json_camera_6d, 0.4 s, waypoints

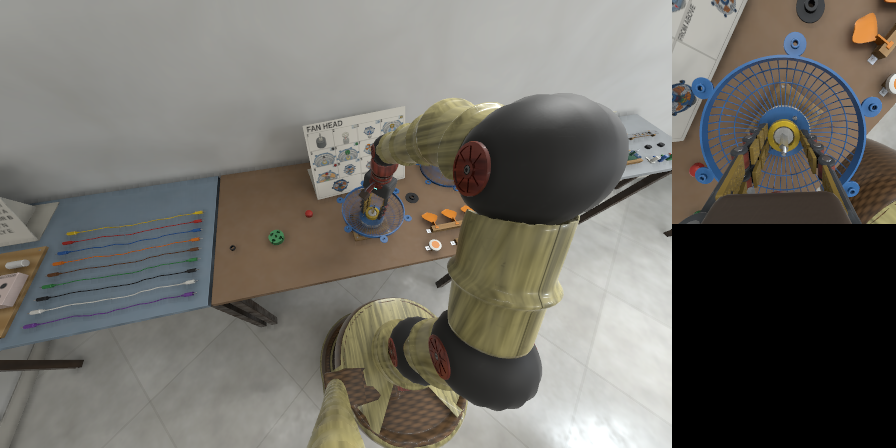R 136 -50 823, 1 52 86, 77 54 -33, 50. Base. Camera 789, 0 -52 -86
{"arm": {"position": [0.136, -0.050, 0.823], "rotation": [0.634, -0.664, 0.396, 0.773, 0.541, -0.330], "gripper": 0.050}, "base": [0.000, 0.000, 0.000]}

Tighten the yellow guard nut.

{"arm": {"position": [0.136, -0.050, 0.823], "rotation": [0.999, -0.027, 0.023, 0.035, 0.859, -0.511], "gripper": 0.041}, "base": [0.000, 0.000, 0.000]}
